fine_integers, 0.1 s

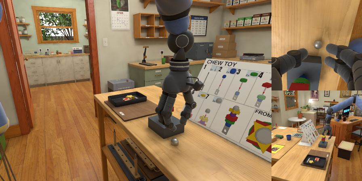R 473 -667 86, 0 0 -100, -90 43 0, 36, tips 0 -31 176, 15 29 178, -15 28 178. Base. Camera -42 -854 354, 79 54 -28, 56 -83 -2
47343,-66689,8640,16702,-26595,59,3644,0,-3052,17624,1517,2861,17785,-1517,2823,17763,0,0,0

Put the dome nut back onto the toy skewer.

47245,-66759,6201,16182,-26892,16,3650,0,-3106,17628,1517,2900,17781,-1517,2878,17774,-6,0,4
